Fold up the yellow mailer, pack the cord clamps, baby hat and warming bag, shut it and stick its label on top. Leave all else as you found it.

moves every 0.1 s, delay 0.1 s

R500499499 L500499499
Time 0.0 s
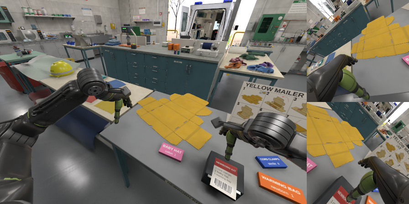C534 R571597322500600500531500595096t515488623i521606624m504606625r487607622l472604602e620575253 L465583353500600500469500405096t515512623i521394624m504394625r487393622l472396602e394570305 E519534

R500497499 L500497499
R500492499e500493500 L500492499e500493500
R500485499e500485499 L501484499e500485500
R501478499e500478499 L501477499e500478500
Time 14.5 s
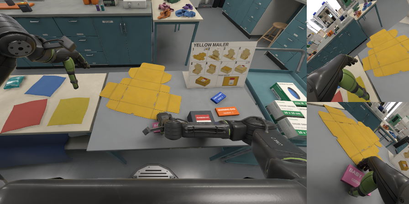C554 R511652320500600501485499599071t515505625i521589626m504593625r488592622l472594608e591596289 L427576340500600500501500400096t515512623i521394624m504394625r487393622l472396602e375563272 E500554

Rt500509500i500494500m500493500
Rt500495499i500502499m500498500
Rt500499499i500501499r500496500l500497501
Rt500497500i500500499m500498500r500497500
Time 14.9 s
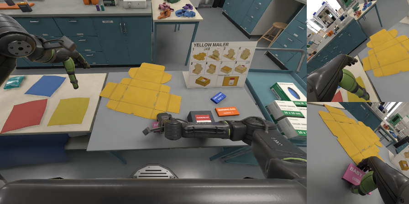C554 R511652319500600500485500599062t515510624i521586625m504588625r488588622l472590609e591596288 L427576340500600500501500400096t515512623i521394624m504394625r487393622l472396602e375563272 E500554

Rt500503500i500495500m500495500r500495500l500494500
hold
Ri500498501m500500501
Rt500507500i500496500m500499500r500495500l500496500
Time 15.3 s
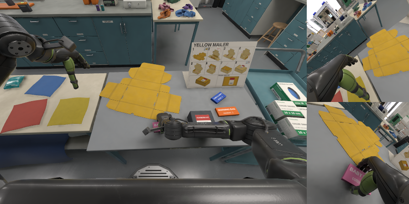C554 R511652319500600500485500599057t515511624i521582625m504583625r488583622l472584609e591596289 L427576340500600500501500400096t515512623i521394624m504394625r487393622l472396602e375563272 E500554

Rt500512499i500494500m500498500
Rt500513499i500493500r500498500
Rt500514498i500492499m500497499r500498500l500498500
Ri500491499m500497499
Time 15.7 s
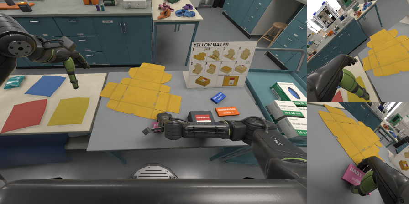C554 R511652319500600500485500599053t515514624i521582625m504582625r487582622l472579609e591596289 L427576340500600500501500400096t515512623i521394624m504394625r487393622l472396602e375563272 E500554

hold
Rm500497500
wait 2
R501482499
R502464499
R506457503e506482511
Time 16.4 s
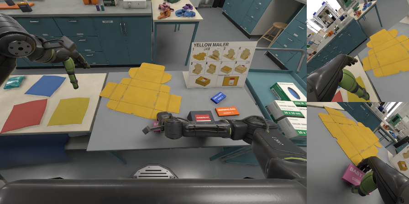C554 R511645319500600500485500599053t515514624i521581625m504582625r487582622l472579609e592594290 L427576340500600500501500400096t515512623i521394624m504394625r487393622l472396602e375563272 E500554

R512459508e511478510
R522461515e519474505
R530464520
R536472525
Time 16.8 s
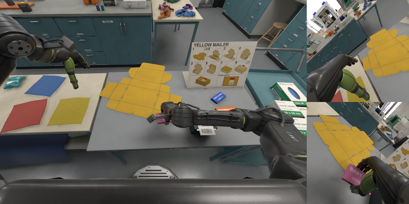C554 R520628325500600500485500599053t515514624i521581625m504582625r487582622l472579609e600584292 L427576340500600500501500400096t515512623i521394624m504394625r487393622l472396602e375563272 E500554

R539480528500499500500
R543489530
R544495532500499500500
R545499533
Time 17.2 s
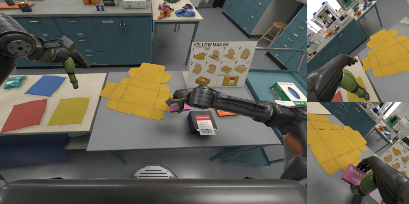C554 R537623338500600499484501599053t515514624i521581625m504582625r487582622l472579609e612574285 L426576340500600500501500400096t515512623i521394624m504394625r487393622l472396602e375563272 E500554

R545499533501499500500e519483484
R545499533
R545499533501499500500
R543503531
